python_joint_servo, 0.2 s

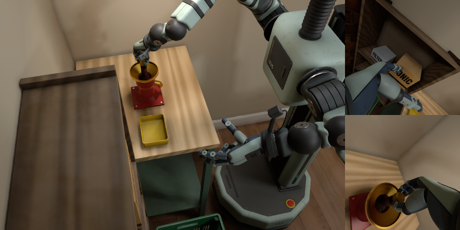R joints 138 -3 24 89 57 -24 40, 570 -209 1004, 0 0 -100, 52 -85 0, 21, tips 14 22 104, 20 56 105, 5 56 105, -8 34 54. L joints 157 94 72 129 68 -2 35, 452 312 1197, 57 -79 -22, -71 -61 35, 81, tips 13 11 103, 20 -89 104, 5 -89 105, -9 -33 56. Torso joints 701. Base. Camera 623 716 1833, -11 -61 -78, -98 20 -2
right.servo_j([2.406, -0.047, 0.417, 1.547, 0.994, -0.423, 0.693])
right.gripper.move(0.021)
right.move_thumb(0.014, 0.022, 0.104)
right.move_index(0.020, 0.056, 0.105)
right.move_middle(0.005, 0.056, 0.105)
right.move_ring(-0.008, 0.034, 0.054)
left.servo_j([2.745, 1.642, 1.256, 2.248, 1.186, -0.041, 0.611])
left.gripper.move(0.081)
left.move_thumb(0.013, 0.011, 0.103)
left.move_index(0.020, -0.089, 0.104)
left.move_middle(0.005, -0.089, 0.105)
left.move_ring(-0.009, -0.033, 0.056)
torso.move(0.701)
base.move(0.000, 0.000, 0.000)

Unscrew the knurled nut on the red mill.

right.servo_j([2.514, 0.108, 0.390, 1.759, 0.737, -0.173, 0.366])
right.gripper.move(0.005)
right.move_thumb(0.014, 0.031, 0.102)
right.move_index(0.019, 0.052, 0.104)
right.move_middle(0.005, 0.053, 0.103)
right.move_ring(-0.008, 0.034, 0.052)
left.servo_j([2.745, 1.642, 1.255, 2.247, 1.185, -0.041, 0.611])
left.move_thumb(0.013, 0.010, 0.103)
